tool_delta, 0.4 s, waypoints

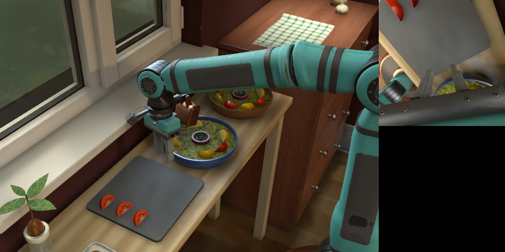R -66 797 948, 6 99 -14, -63 15 76, 38. Camera 885, 0 60 80, 100 0 0

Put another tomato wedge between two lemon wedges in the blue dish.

R652419542504488460500
